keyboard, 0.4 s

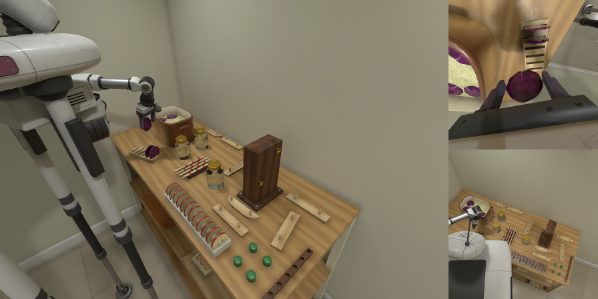R -438 461 1043, -26 95 15, -40 3 -92, 75. Base. Camera 1456, -2 53 85, 100 4 0

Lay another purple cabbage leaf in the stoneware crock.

> d45 r35 w91 k4 q10 l11 x2
